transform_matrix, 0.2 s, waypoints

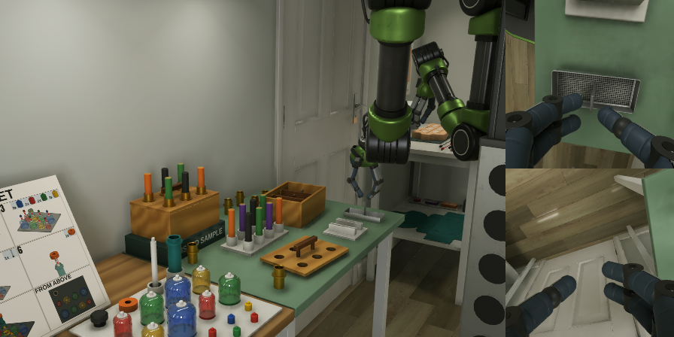R 365 -450 285, 26 -8 -96, 9 99 -6, 25, tips 0 -22 145, 12 20 146, -12 21 147. L 389 -188 83, -9 -3 -100, 97 23 -9, 15, tips 0 16 145, 12 -15 147, -12 -15 147. Base. Camera -458 1144 554, 69 -68 -25, -70 -71 0
right matrix: -0.961 0.086 0.261 0.365 0.068 0.995 -0.077 -0.450 -0.267 -0.056 -0.962 0.285; gripper: 0.025; thumb: 0.000 -0.022 0.145; index: 0.012 0.020 0.146; middle: -0.012 0.021 0.147
left matrix: -0.231 0.969 -0.090 0.389 0.973 0.230 -0.025 -0.188 -0.004 -0.093 -0.996 0.083; gripper: 0.015; thumb: 0.000 0.016 0.145; index: 0.012 -0.015 0.147; middle: -0.012 -0.015 0.147
base: 0.000 0.000 0.000

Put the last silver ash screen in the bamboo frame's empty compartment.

right matrix: -0.961 0.086 0.261 0.364 0.068 0.995 -0.078 -0.450 -0.266 -0.057 -0.962 0.285
left matrix: -0.225 0.971 -0.087 0.389 0.974 0.225 -0.003 -0.188 0.017 -0.086 -0.996 0.067
base: 0.000 0.001 0.000
